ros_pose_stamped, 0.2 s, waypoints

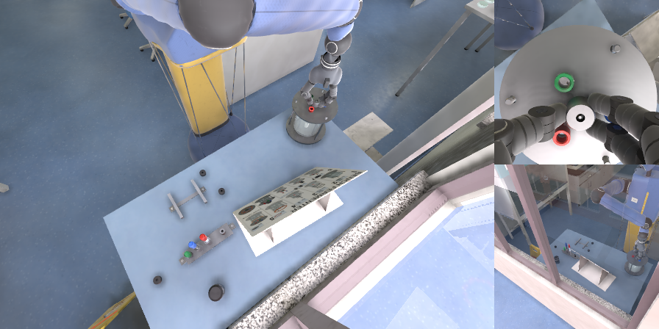R 595 212 199, 1 2 -100, 61 79 3, 19, tips 0 -21 176, 15 21 178, -15 21 178. Base. Camera 962 -373 922, -35 24 -90, 55 83 0
pose: {position: {x: 0.5948, y: 0.2122, z: 0.1986}, orientation: {x: 0.324, y: 0.946, z: 0.013, w: 0.002}}
gripper: {position: 0.0192}
thumb: {thumb_x: 0.0000, thumb_y: -0.0207, thumb_z: 0.1758}
index: {index_x: 0.0152, index_y: 0.0212, index_z: 0.1775}
middle: {middle_x: -0.0152, middle_y: 0.0208, middle_z: 0.1775}
base: {forward: 0.0000, left: 0.0000, turn_left: 0.000}

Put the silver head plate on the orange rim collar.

pose: {position: {x: 0.5941, y: 0.2120, z: 0.1941}, orientation: {x: 0.324, y: 0.946, z: 0.014, w: 0.003}}
gripper: {position: 0.0043}
thumb: {thumb_x: 0.0000, thumb_y: 0.0077, thumb_z: 0.1611}
index: {index_x: 0.0152, index_y: -0.0020, index_z: 0.1679}
middle: {middle_x: -0.0152, middle_y: -0.0023, middle_z: 0.1679}
